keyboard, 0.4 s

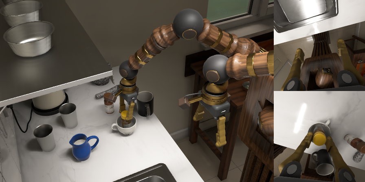R -86 814 888, -12 99 -7, -53 0 85, 38. L 181 616 591, 0 100 -1, -40 1 92, 100. Camera 924, -3 62 79, 100 5 0

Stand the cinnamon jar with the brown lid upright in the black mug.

R> z27
